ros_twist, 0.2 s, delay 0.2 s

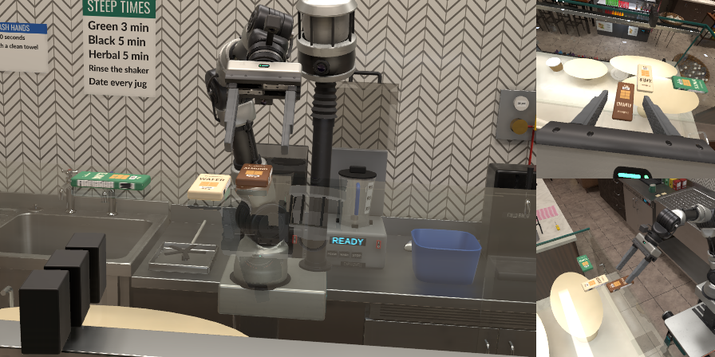R 612 29 1562, 76 0 -66, 0 -100 0, 80. Camera 1750 127 1776, -97 -7 -23, -8 100 4

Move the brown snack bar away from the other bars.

twist: {linear: {x: 0.049, y: 0.001, z: -0.058}, angular: {x: 0.00, y: 0.00, z: 0.00}}
gripper: {position: 0.080}
